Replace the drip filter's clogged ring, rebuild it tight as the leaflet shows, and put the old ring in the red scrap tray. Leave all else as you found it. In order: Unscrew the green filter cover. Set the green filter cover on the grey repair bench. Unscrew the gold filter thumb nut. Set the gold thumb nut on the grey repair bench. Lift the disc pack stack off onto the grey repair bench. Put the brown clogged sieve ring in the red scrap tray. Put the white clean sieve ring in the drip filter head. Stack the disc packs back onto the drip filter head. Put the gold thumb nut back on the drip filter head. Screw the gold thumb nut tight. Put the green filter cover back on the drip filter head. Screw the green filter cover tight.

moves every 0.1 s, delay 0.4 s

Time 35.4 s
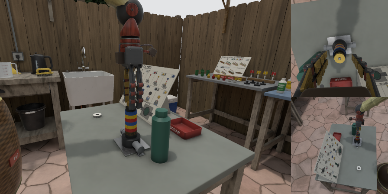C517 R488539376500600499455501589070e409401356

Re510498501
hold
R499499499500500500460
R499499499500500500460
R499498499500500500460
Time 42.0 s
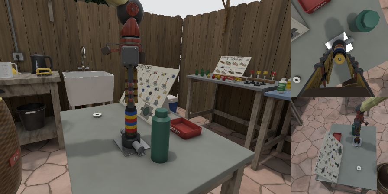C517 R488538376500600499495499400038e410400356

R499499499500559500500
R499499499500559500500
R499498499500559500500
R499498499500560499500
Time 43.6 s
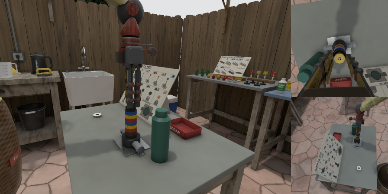C517 R488538376500600499455500589038e409400356

hold
R499498499500500500462
hold
hold
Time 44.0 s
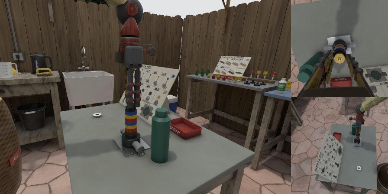C517 R487538376500600499455501589038e410400356

R499499499501496500500
R499499499500477500500
R499499498500456500500
R499499498500443500500
R500498498500440500500
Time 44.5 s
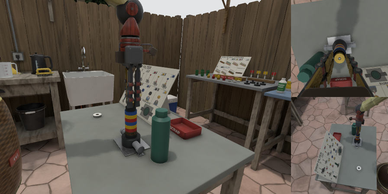C517 R487538376500600499455501589028e409400356

R500498498500440500500
R500498498500441500500
R500498498500441500500
R500498499500440500500
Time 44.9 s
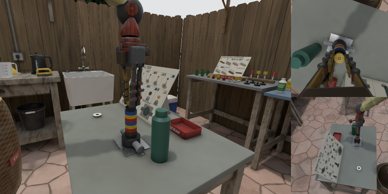C517 R487538376500600500417500556027e409400356

R500498499500440500500
R501498499500441500500
R501498499500441500500
R501498499500440500500
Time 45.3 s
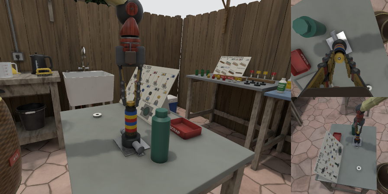C517 R487538376500600500403499476026e409400356

R501498499500440500500
R501498499500441500500
R501498500500441500500
R500498500500440500500
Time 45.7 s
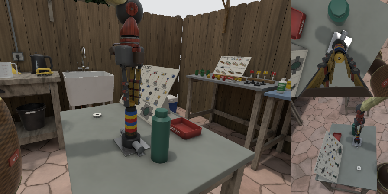C517 R487538375499600500452500412026e409400356

R500498500500440500500
R500498500500440499500
R500498500500441499500
R500498500500441500500
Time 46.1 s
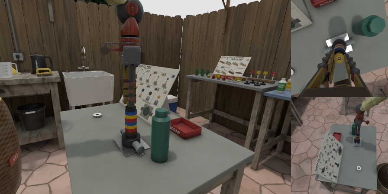C517 R487538375499600500533500406026e410400356

R500498500500441500500
R499498500500440500500
R499498500500440500500
R499498500500441500500
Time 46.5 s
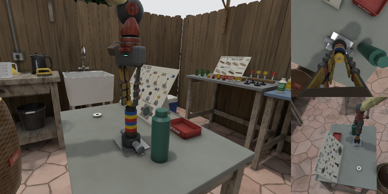C517 R487538375499600500592500462026e409400356

R499498499500441500500
R499498499500441500500
R499498499500440500500
R499498499500444500500
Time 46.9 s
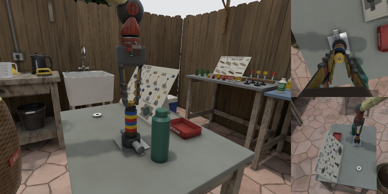C517 R488538375499600499590501543026e409400356

R499498499500464500500
R499498499500485500500
hold
hold
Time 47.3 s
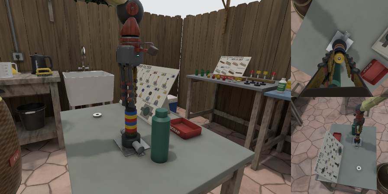C517 R488538376500600499529501596026e409400356

R499498499500501500511
hold
hold
R499498499500503500500
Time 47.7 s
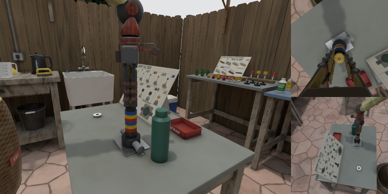C517 R488538376500600500497500600026e409400356

R499498499500523500500
R499499499500545500500
R499499499500557500500
R499499499500559500500
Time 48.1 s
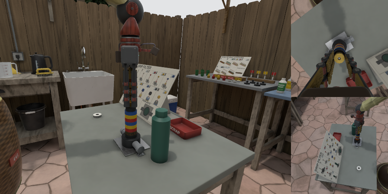C517 R488538376500600500498500600035e409400356

R499498499500559500500
R499498499500559500500
R500498499500559499500
R500499499500559499500
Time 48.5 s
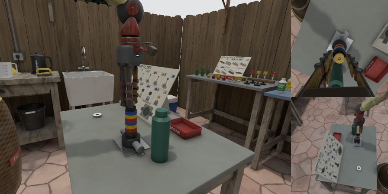C517 R487538376499600499556501583038e409400356

R499499499500559500500
R499499499500560500500
R499498498500560500500
R499498499500559500500
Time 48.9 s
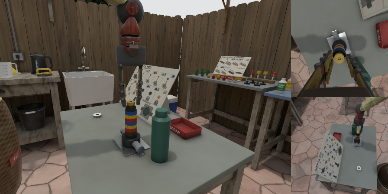C517 R488538376500600499599500515038e409400356

R499498499501559500500
R499499499500559500500
R500499499500559500500
R500498499500559500500
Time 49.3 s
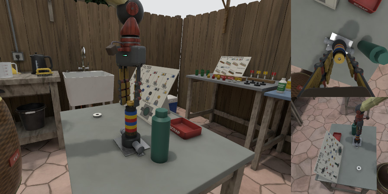C517 R487538376499600499577500436038e409400356

R499498499500560499500
R499498499500560499500
R499498499500559500500
R499498499501559500500
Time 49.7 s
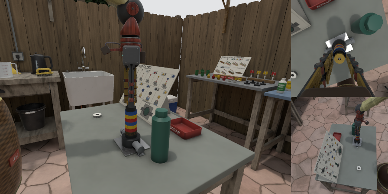C517 R488538376499600499495499400038e409401356

R499499499500559500500
R499499499500559500500
R500498499500559500500
R499498499500559499500
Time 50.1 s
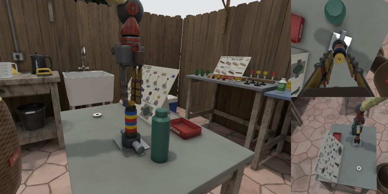C517 R488538376499600500422499437038e409401356

R499498499500560499500
R499499499500560499500
R499498499500559500500
R499499499500555500500
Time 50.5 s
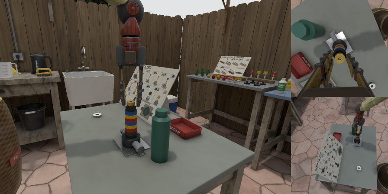C517 R488538375499600499401499515038e409401356

R499498499500536500500
R499499499
Re507496501
R499499499500500500500
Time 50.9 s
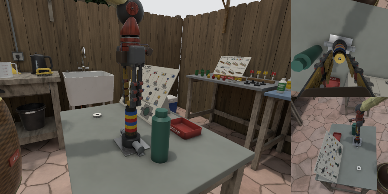C517 R487538375499600499437500577038e409401356

hold
hold
R499498499501500499462
hold
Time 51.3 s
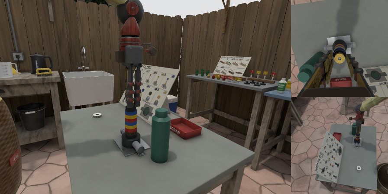C517 R487538375499600499455500589038e409400356

R499498499500500500500
R500498499500496500500
R500498500500477500500
R499498499500455500500
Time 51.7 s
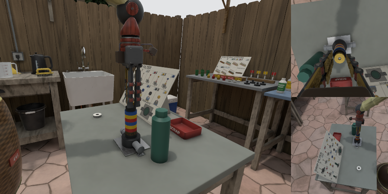C517 R487538376500600500455500589038e409400356

R499498499500443500500
R499498499500441500500
R499498498500441500500
R499498498500440500500
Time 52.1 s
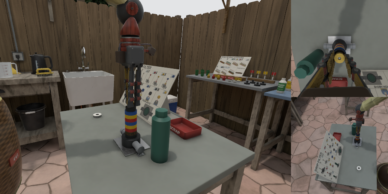C517 R488538376500600500438500578028e409400356

R500498498500440500500
R500498498500441500500
R500498498500441500500
R500498498500441500500
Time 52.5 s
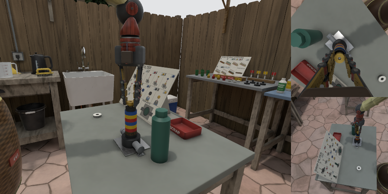C517 R487538376500600500400500507027e409400356

R500498498500441500500
R500498499500441500500
R501498499500440500500
R501498499500440500500
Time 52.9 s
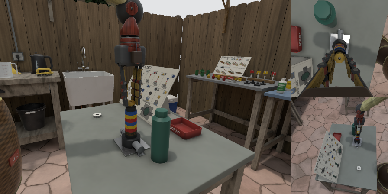C517 R487538376499600500428500431027e409400356

R501498499500440500500
R501498499500441500500
R501498499500441500500
R501498499500441499500
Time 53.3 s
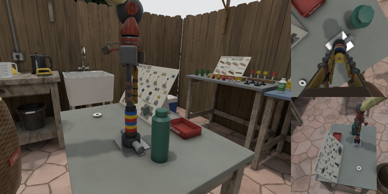C517 R487538376499600500503500400027e409400356

R500498500500440499500
R500498500500440500500
R500498500500441500500
R500498500500441500500
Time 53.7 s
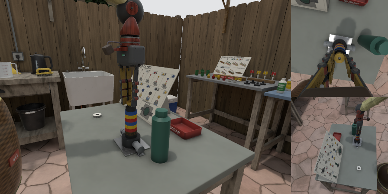C517 R487538375499600500576501435027e409400356

R500498500500441500500
R500498500500440500500
R499498500500440500500
R499498500500441500500
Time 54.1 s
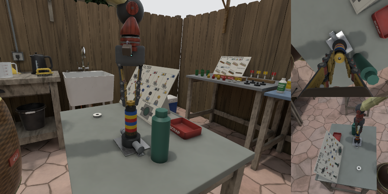C517 R487538375499600499599501513027e409400356

R499498500500441500500
R499498500500444500500
R499498499500464500500
R499498499500485500500
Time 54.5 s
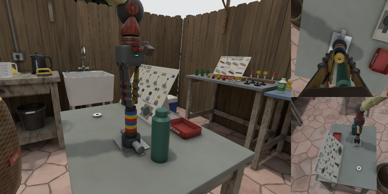C517 R488538375499600499557501582027e409400356

hold
hold
R499498499500501500511
hold
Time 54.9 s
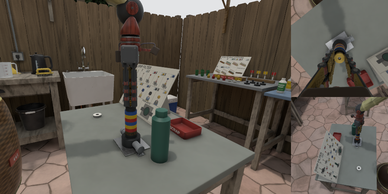C517 R488538376500600499498501600027e409400356

hold
R499498499500503500500
R499498499500523500500
R499498499500545500500
R499498499500557500500
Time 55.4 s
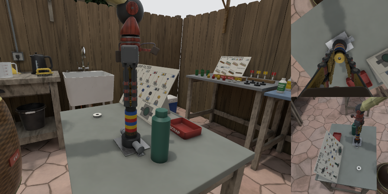C517 R488538376500600499497501600027e409400356

R499499499500559500500
R499499499500559500500
R499499499500559499500
R500498499500559499500
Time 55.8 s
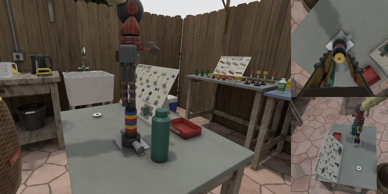C517 R487538375500600499527501596038e409400356

R499498499500559500500
R499498499501560500500
R500498499500560500500
R500498499500559500500
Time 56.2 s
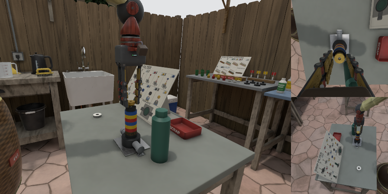C517 R487538375499600499590501545038e409400356

R499498499500559500500
R499499499500559499500
R499499499500559499500
R499498499500559500500
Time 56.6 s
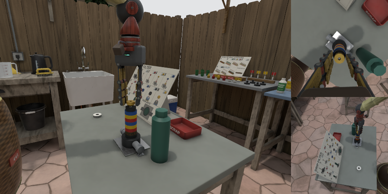C517 R487538375499600500593500463038e409400356

R499498499501559500500
R500498499501560500500
R499499499500560500500
R499498499500559500500
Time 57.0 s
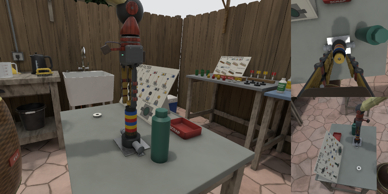C517 R488538376500600499536499407038e409400356

R499499499500559500500
R499498499500559500500
R499499499500559500500
R499498499500559499500
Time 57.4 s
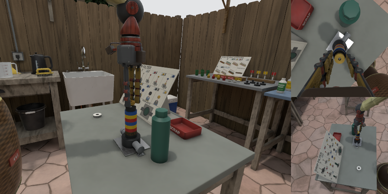C517 R488538375499600499445499416038e409401356

R499499499500560499500
R499498499500560500500
R499498499501559500500
R499498499500559499500
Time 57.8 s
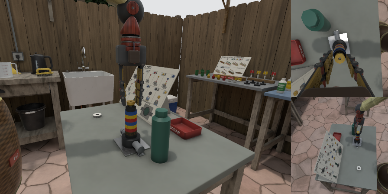C517 R488538375499600499403499474038e409401356

R499499499500555500500
R499499500500536500500
R499499499500515500500
hold
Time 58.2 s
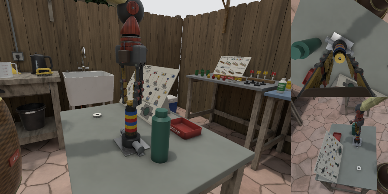C517 R488538375499600500416500554038e409401356

R499498499
hold
R500498499500500500462
Re508496502
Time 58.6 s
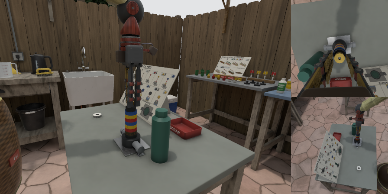C517 R488538376499600499455500589038e409401356

hold
R499499499
R499499499500487500500
R498498499501465500500
R499498499501448500500
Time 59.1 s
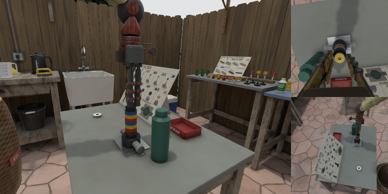C517 R488538376499600499455500590038e409400356

R499498498500441500500
R499498498500440500500
R500498498500440500500
R500497498500441500500
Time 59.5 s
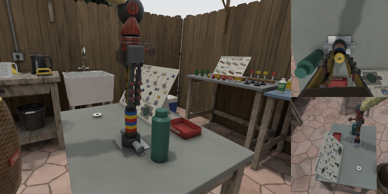C517 R487538376499600500430500572028e409400356

R500497499500441500500
R500497499500441500500
R500497499500440500500
R500497499500440500500
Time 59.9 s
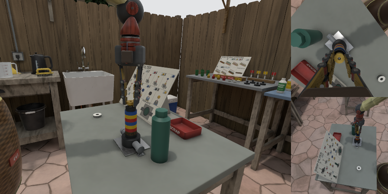C517 R487538376499600500400499507027e409400356

R501497499500441500500
R501497499500441500500
R501497499500441500500
R500497499500440500500
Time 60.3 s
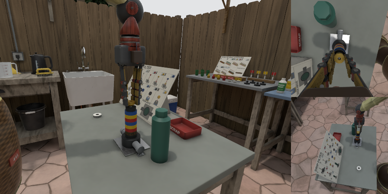C517 R487538376499600499436499423027e409400356

R500497500500440500500
R500497500500441500500
R500497500500441500500
R500497500500441500500
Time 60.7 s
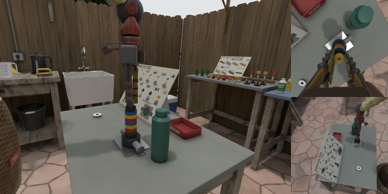C517 R487538375499600499503499400027e409400356

R500497500501440500500
R500497500501440500500
R499497500500441500500
R499497500500441500500
